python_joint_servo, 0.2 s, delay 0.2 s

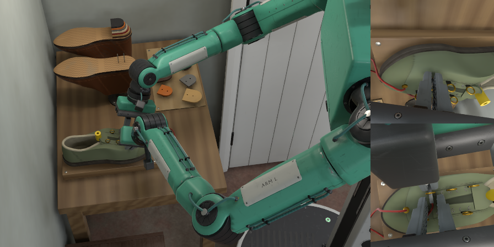R joints 37 22 -49 76 57 -62 104, 660 -84 109, 21 46 -86, 92 22 34, 15. L joints 50 13 -79 75 39 -53 -15, 653 -49 106, 39 -31 -87, 92 21 34, 4. Torso joints 850. Base. Camera 414 937 1450, 5 -63 -78, -100 -8 0
right.servo_j([0.641, 0.384, -0.859, 1.319, 0.990, -1.086, 1.817])
right.gripper.move(0.015)
left.servo_j([0.877, 0.234, -1.378, 1.303, 0.676, -0.932, -0.266])
left.gripper.move(0.004)
torso.move(0.850)
base.move(0.000, 0.000, 0.000)

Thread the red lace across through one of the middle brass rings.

right.servo_j([0.624, 0.406, -0.793, 1.323, 1.173, -1.106, 1.692])
left.servo_j([0.902, 0.224, -1.400, 1.320, 0.641, -1.086, -0.205])
left.gripper.move(0.000)
